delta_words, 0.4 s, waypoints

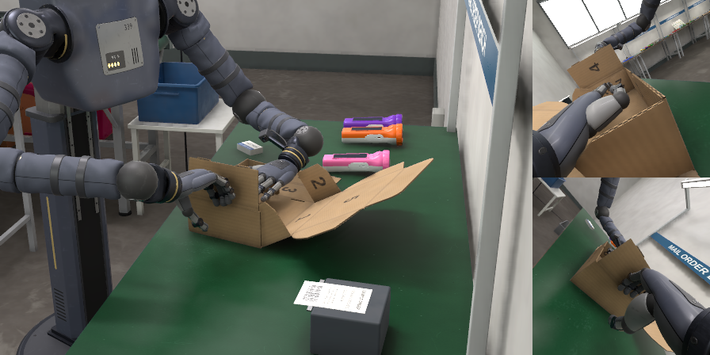R -115 637 1406, 44 86 25, 40 -44 81, 51, tips 15 14 124, 21 80 126, 4 80 126, -12 80 122, -28 82 110. L -37 714 1594, -40 86 -32, 40 48 78, 49, tips 49 -85 64, 27 -143 97, 4 -154 102, -17 -145 97, -39 -125 83. Base. Camera 1478, 0 37 93, 100 1 0

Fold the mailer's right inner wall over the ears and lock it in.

R left 1 down 1 away 1 tipnear 3 cw 1 close 1t500500500i500500500m501499499r500500500l500501500 L right 0 tipaway 0 close 1t500500500m500500500r500500500l500499499 B500500500
